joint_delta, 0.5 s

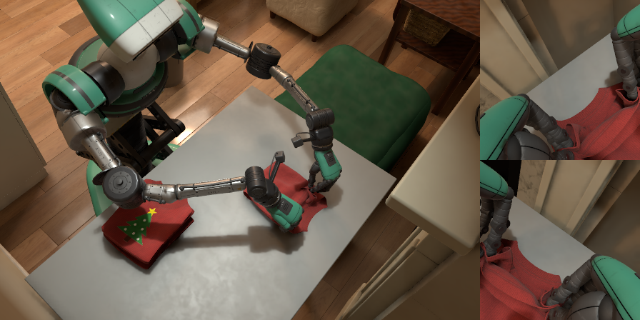R joints 97 21 -74 67 66 -64 42, 709 -27 828, -10 22 -97, 99 14 -7, 0, tips 14 43 124, 23 52 126, 2 49 125, -13 47 122, -28 49 109. L joints 89 26 -58 64 66 -68 21, 721 103 827, -13 -20 -97, -97 25 7, 0, tips 16 -37 125, 22 -52 126, 9 -51 126, -13 -47 121, -28 -49 110. Torso joints 127. Base. Camera 899 -602 1952, -30 47 -83, 80 60 5

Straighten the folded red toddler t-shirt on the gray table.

R494483501466505508483500t506534481i495477489m503491495r500501500l500500500 L499485501466504509481500t504460479i497522489m496512493r500500500l500500500
